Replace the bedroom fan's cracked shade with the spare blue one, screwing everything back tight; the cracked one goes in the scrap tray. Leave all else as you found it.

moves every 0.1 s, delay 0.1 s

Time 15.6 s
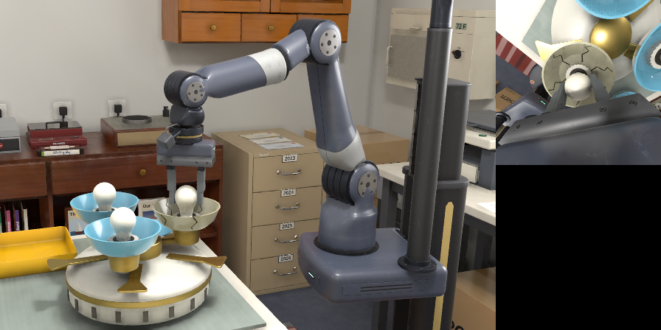C514 R473600557500600500401500489046e541520604

R501501500500445500500
R501501500500444500500
R501501500500444500500
R501501500500444500500
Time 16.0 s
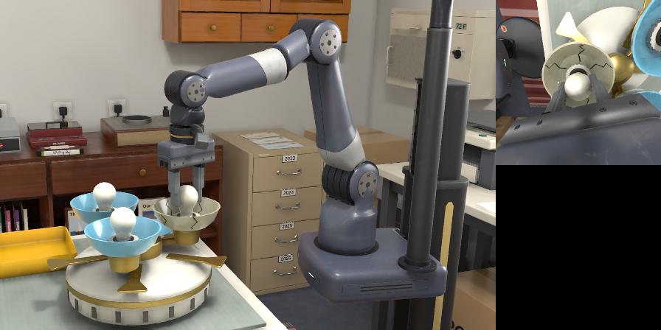C514 R473600557500600500442500419046e541520604

R501501500500444500500
R501501500500444500500
R501501500500444500500
R501501500500444500500
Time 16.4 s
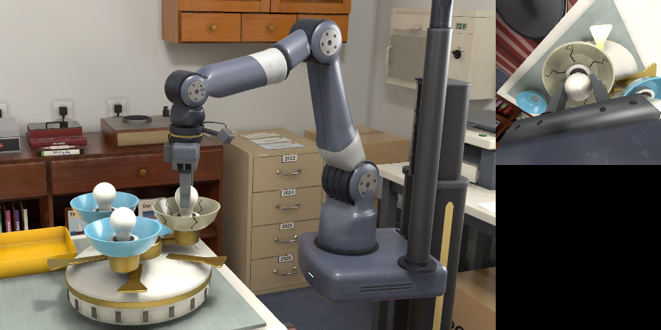C514 R473600557500600500531500405046e541520604

R501501500500444500500
R501501500500444500500
R501501500500444500500
R501501500500444500500
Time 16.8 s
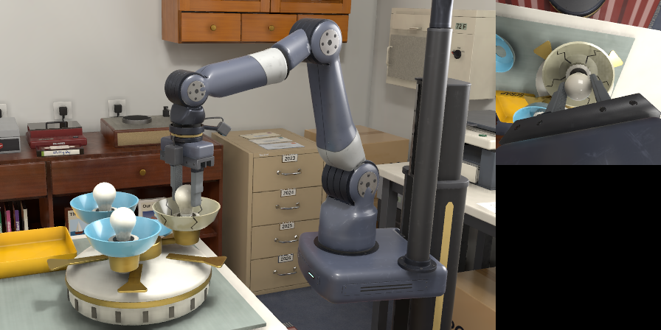C514 R473600557500600500592500460046e541520604

R501501500500444500500
R501501500500444500500
R501501500500445500500
R501501500500444500500
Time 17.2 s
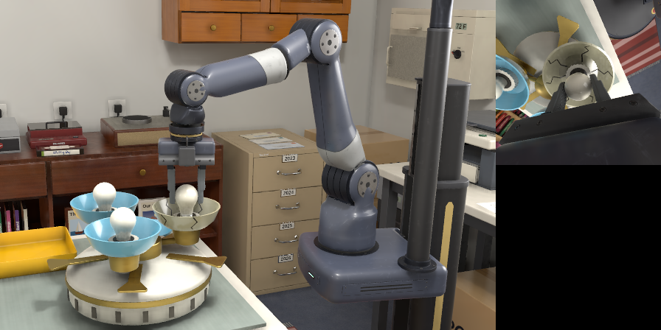C514 R473600557500600500595500531046e541520604

R501501500500444500500
R501501500500444500500
R501501500500444500500
R501501500500444500500
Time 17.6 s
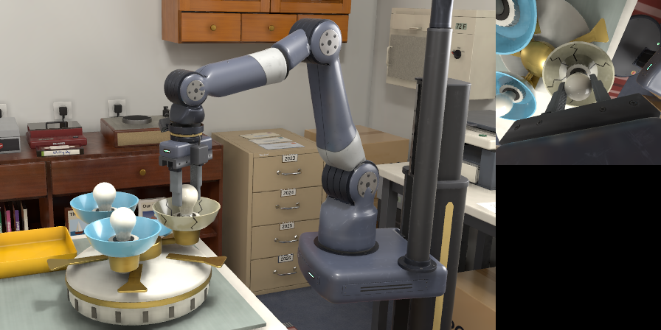C514 R473600557500600500531500595046e541520604

R501501500500444500500
R501501500500448500511
R501502500500467500500
hold
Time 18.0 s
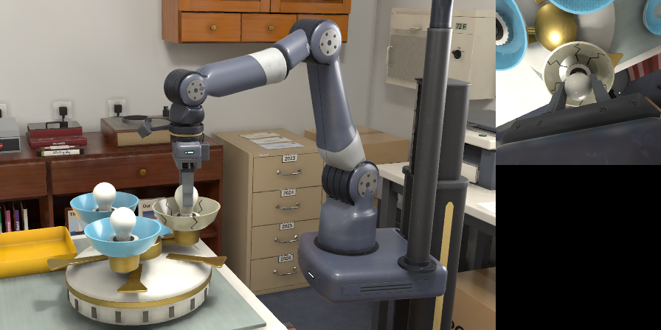C514 R473600557500600500463500593055e541520604

hold
R500500502500504500500
R500500502500523500500
R500500501500544500500
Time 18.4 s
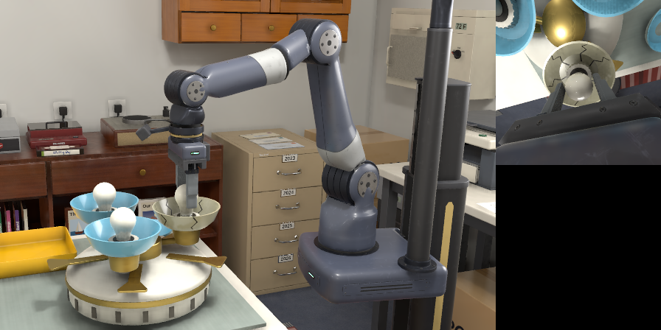C514 R473600557500600500475500597057e541520604

R501500501500554500500
R501501501500556500500
R501501501500556500500
R500501501500556500500
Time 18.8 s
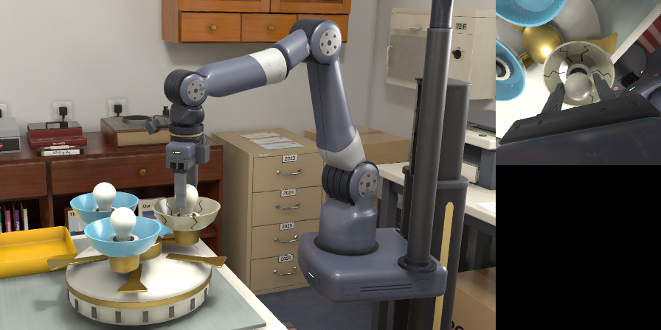C514 R473600557500600500553500585057e541520604

R500501501500557500500
R500501501500557500500
R501500501500556500500
R501500501500555500500
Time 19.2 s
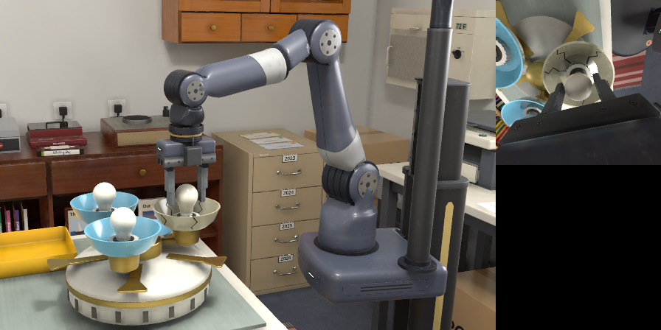C514 R473600557500600500596500527057e541520604

R501501501500556500500
R500501501500556500500
R500500501500556500500
R500500501500556500500
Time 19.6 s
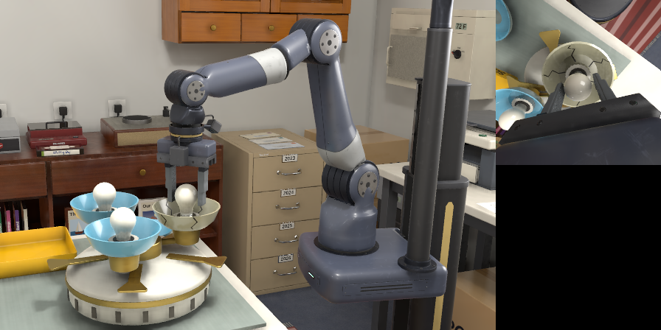C514 R473600557500600500578500438057e541520604

R501501501500555500500
R501501501500556500500
R501501501500556500500
R500500501500556500500
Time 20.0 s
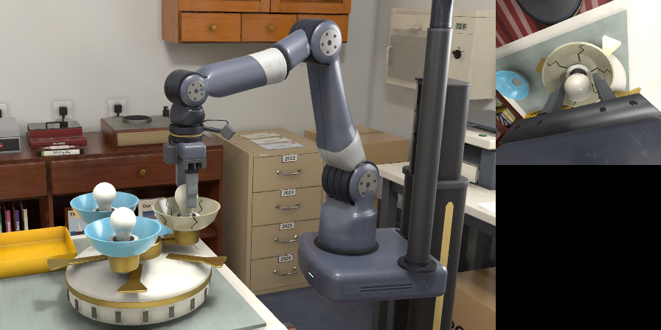C514 R473600557500600500517500401057e541520604

R500501501500556500500
R500501501500556500500
R501501501500556500500
R501500501500556500500
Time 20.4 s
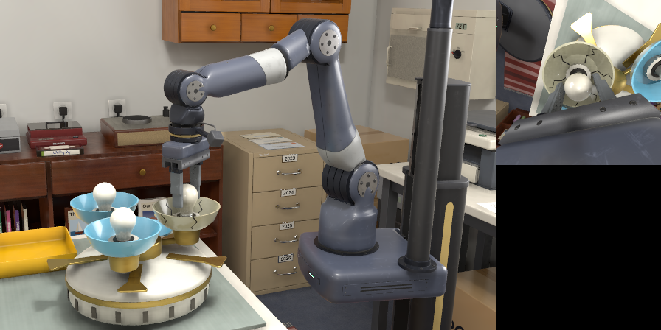C514 R473600557500600500430500428057e541520604

R501500501500556501500
R500501500500556501500
R500501500500555500500
R500501501499556500500
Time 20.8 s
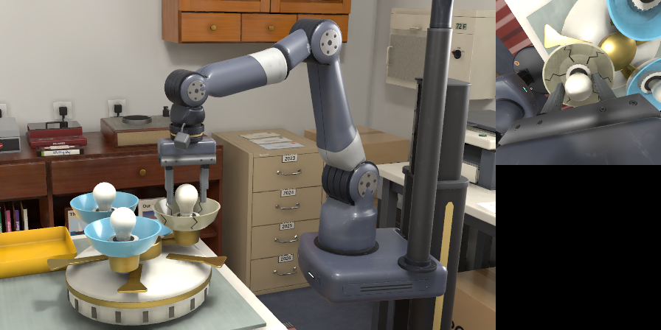C514 R473600557500600500400500503057e541520604

R501501502500556500500
R501500501500552500500
R500500500500533500500
hold
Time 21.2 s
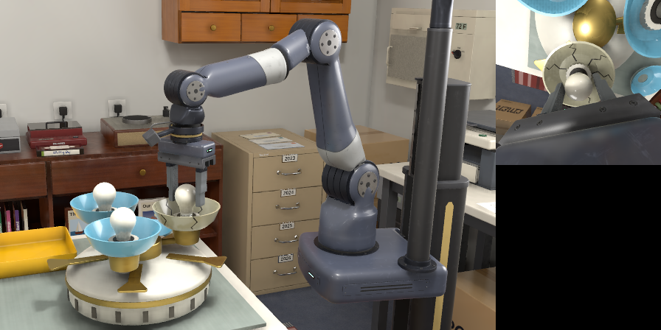C514 R473600557500600500423500564057e541520604

hold
R501501501500500500485
hold
hold
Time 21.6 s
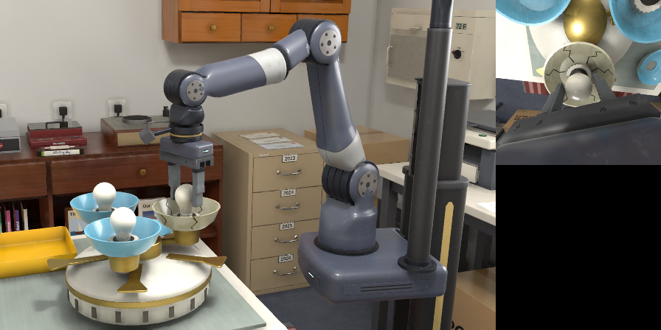C514 R473600557500600500427500568050e541520604

hold
R501501501500500500492
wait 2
R501500501500476500500
R501500501500453500500
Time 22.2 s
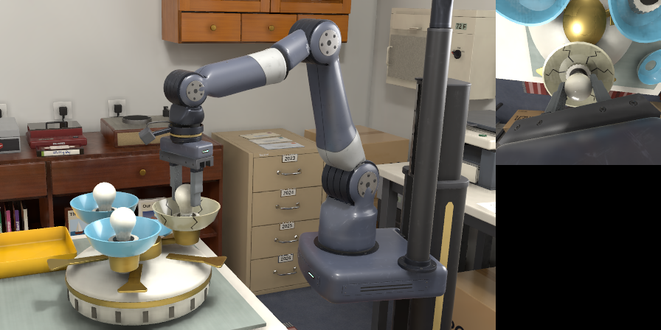C514 R473600557500600500424500565046e541520604

R501500501500445500500
R501500501500444500500
R501500501500444500500
R501500501500445500500
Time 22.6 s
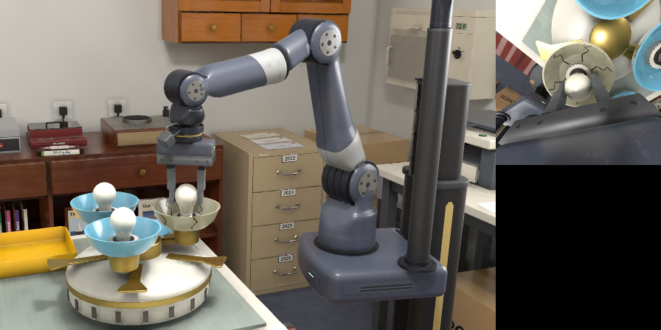C514 R473600557500600500401500489046e541520604

R501500501500444500500
R501500501500444500500
R500500501500443500500
R500500501500444500500
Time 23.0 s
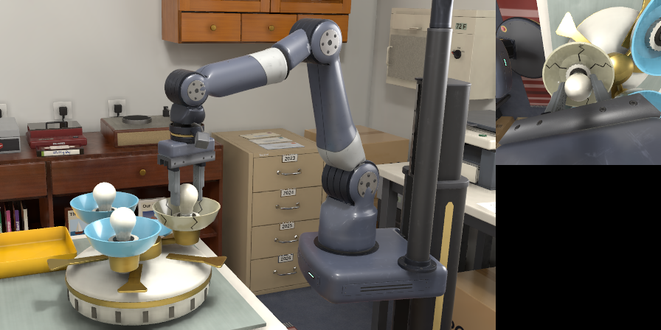C514 R473600557500600500441500419046e541520604

R500500501500444500500
R500500500500444500500
R500501500500444500500
R500501500500444500500
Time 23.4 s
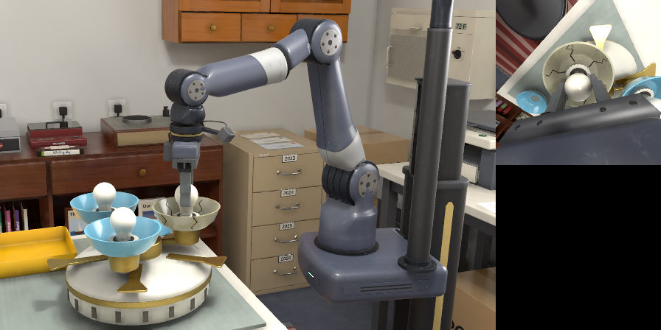C514 R473600557500600500531500405046e541520604

R500501500500444500500
R500501500500444500500
R500501500500444500500
R500501500500444500500
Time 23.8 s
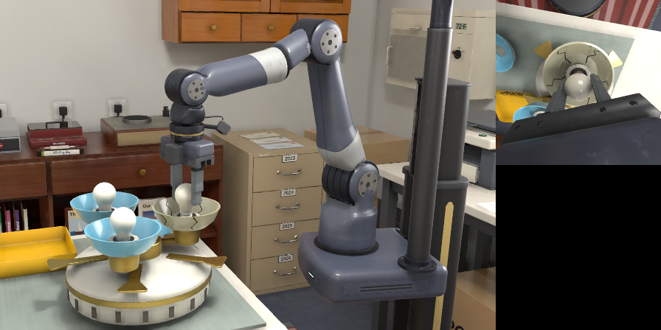C514 R473599557500600500586500450046e541520604

R501501500500443500500
R501501500500444500500
R501501500500444500500
R501501500500445500500
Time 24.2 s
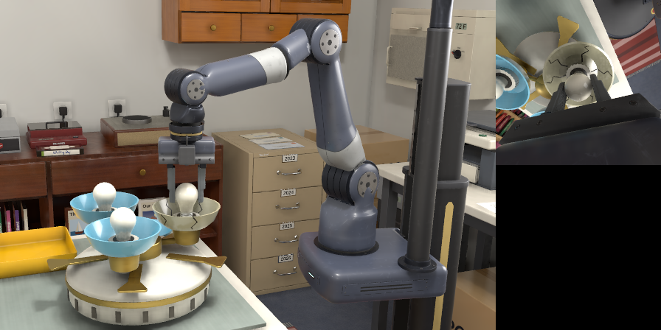C514 R473599557500600500595500531046e541520604

R501501500500444500500
R501501500500443500500
R501501500500443500500
R501501500500444500500
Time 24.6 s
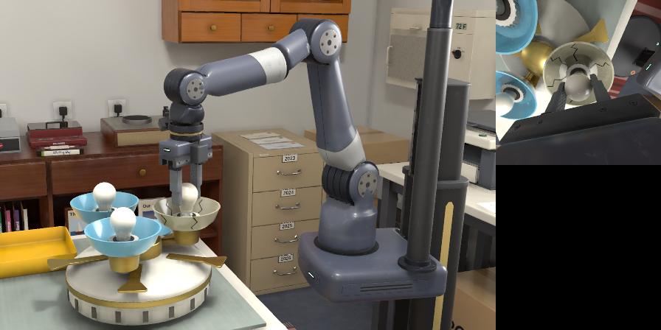C514 R473599557500600500531500595046e541520604

R501501500500444500500
R501501500500448500511
R501501500500467500500
R501501501
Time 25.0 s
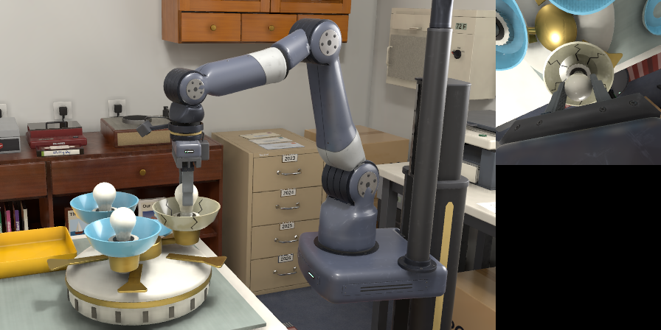C514 R473599557500600500463500593057e541520604

hold
R500500501500504500500
R500500501500521500500
R501501501500540500500
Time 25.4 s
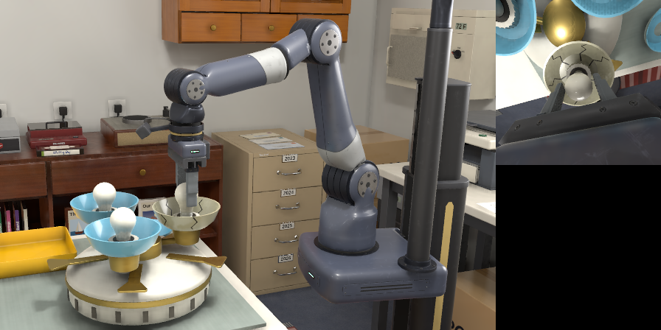C514 R473599557500600500474500596057e541520604

R501501501500550501500
R500501501500552501500
R500501501500551500500
R501501501500551500500
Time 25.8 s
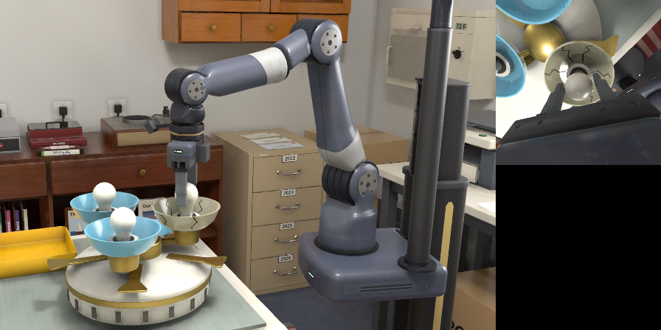C514 R473599557500600500539500592057e541520604

R501500501500551500500
R501500501499551500500
R500501501499551500500
R500501501500551500500
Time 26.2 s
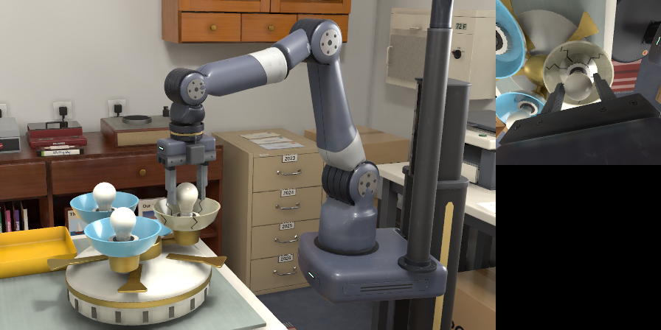C514 R473599557500600500591500540057e541520604

R500501501500552500500
R501500501500548500500
R501500501500530500500
R501501501500511500500
